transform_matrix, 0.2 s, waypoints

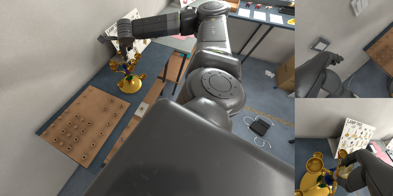R 465 -454 253, 1 0 -100, 77 -64 1, 21, tips 17 28 124, 25 64 125, 6 65 125, -10 43 56, -22 42 51. L 445 242 541, -26 0 -97, -97 0 26, 96, tips 15 12 123, 21 -106 124, 4 -106 125, -13 -107 122, -28 -104 102. Base. Head -55 57. Camera 33 -58 702, 31 -45 -84, -82 -58 0
right matrix: 0.640 0.768 0.005 0.465 0.768 -0.640 -0.002 -0.454 0.002 0.005 -1.000 0.253; gripper: 0.021; thumb: 0.017 0.028 0.124; index: 0.025 0.064 0.125; middle: 0.006 0.065 0.125; ring: -0.010 0.043 0.056; little: -0.022 0.042 0.051
left matrix: 0.000 -0.965 -0.260 0.445 -1.000 0.000 -0.001 0.242 0.001 0.260 -0.965 0.541; gripper: 0.096; thumb: 0.015 0.012 0.123; index: 0.021 -0.106 0.124; middle: 0.004 -0.106 0.125; ring: -0.013 -0.107 0.122; little: -0.028 -0.104 0.102
base: 0.000 0.000 0.000
head: -0.958 0.994

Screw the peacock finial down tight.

right matrix: 0.938 0.348 -0.001 0.466 0.348 -0.938 -0.003 -0.455 -0.002 0.002 -1.000 0.254; gripper: 0.006; thumb: 0.020 0.067 0.106; index: 0.021 0.045 0.118; middle: 0.005 0.046 0.116; little: -0.021 0.041 0.052
left matrix: 0.000 -0.966 -0.260 0.445 -1.000 0.000 -0.001 0.242 0.000 0.260 -0.966 0.541
